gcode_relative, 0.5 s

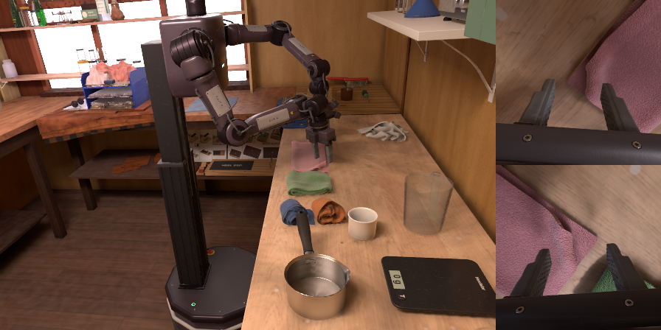R 503 -85 936, 13 3 -99, 66 -75 6, 60. L 514 176 937, 6 -1 -100, -80 -60 -4, 49. Base. Camera 404 -1392 1514, -13 90 -42, 99 11 -7

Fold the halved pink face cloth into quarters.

T1 G91 G1 X-14.7 Y3.6 Z-0.4 A6.5 B-4.8 C-5.3 S60.2
T2 G91 G1 X4.6 Y-11.6 Z7.9 A0.7 B1.9 C-17.7 S53.0
